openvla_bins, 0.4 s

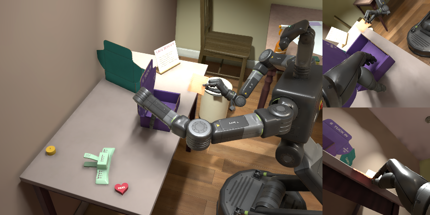R 259 -127 1821, -94 -8 34, -15 -79 -59, 0, tips 15 40 125, 16 53 126, 6 44 66, -10 40 59, -21 41 53. L -22 69 1500, -6 81 59, -52 48 -71, 85, tips 15 3 125, 21 -97 126, 4 -97 126, -12 -97 121, -28 -98 106. Base. Camera 1861, 2 -77 -64

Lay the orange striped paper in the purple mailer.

128 128 128 128 128 128 0 128 128 128 128 128 128 128 129 127 127 129 127 128 128 127 128 115 118 128 128 128 225 128 128 128 128 128 128 128 128 128 128 128 128 128 128 128 128 128 128
